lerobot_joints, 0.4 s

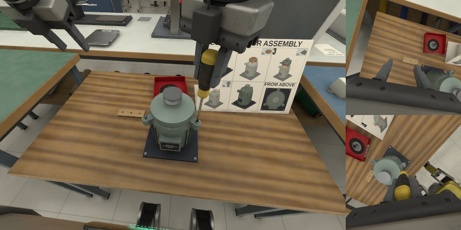R joints 147 14 -123 104 -37 71 103, 352 -34 327, 0 0 -100, -64 -77 0, 29. L joints 108 68 -86 109 -93 90 43, 468 320 318, 40 2 -91, 3 -100 0, 56. Torso joints 362. Base. Head 6 51. Camera 115 8 490, 63 7 -78, 11 -99 0
{"right_j1.pos": 146.9, "right_j2.pos": 13.9, "right_j3.pos": -123.1, "right_j4.pos": 104.4, "right_j5.pos": -36.9, "right_j6.pos": 70.9, "right_j7.pos": 103.3, "right_grip.pos": 26, "left_j1.pos": 108.0, "left_j2.pos": 68.1, "left_j3.pos": -85.5, "left_j4.pos": 109.2, "left_j5.pos": -93.0, "left_j6.pos": 90.4, "left_j7.pos": 42.6, "left_grip.pos": 51, "t1.pos": 362.1, "forward.pos": 0.0, "left.pos": 0.0, "turn_left.pos": 0.0, "pan.pos": 6.1, "tilt.pos": 50.9}

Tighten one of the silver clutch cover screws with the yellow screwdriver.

{"right_j1.pos": 145.0, "right_j2.pos": 15.6, "right_j3.pos": -120.0, "right_j4.pos": 103.7, "right_j5.pos": -39.2, "right_j6.pos": 73.8, "right_j7.pos": 99.4, "right_grip.pos": 0, "left_j1.pos": 108.0, "left_j2.pos": 68.0, "left_j3.pos": -85.6, "left_j4.pos": 109.2, "left_j5.pos": -93.1, "left_j6.pos": 90.4, "left_j7.pos": 42.6, "left_grip.pos": 51, "t1.pos": 362.2, "forward.pos": -0.1, "left.pos": 0.0, "turn_left.pos": 0.0, "pan.pos": 6.2, "tilt.pos": 50.9}
